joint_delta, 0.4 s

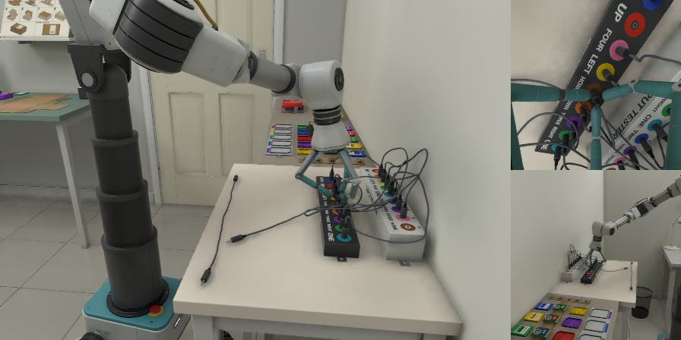R joints 60 23 -94 87 52 -69 64, 608 -32 31, 19 3 -98, 97 15 19, 20, tips 0 -16 167, 14 9 168, -14 9 167. Torso joints 514. Base. Camera 611 -817 426, -24 90 -38, 97 25 0

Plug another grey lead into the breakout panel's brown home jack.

R504503503508503493501498t500500500i500499500m501499500
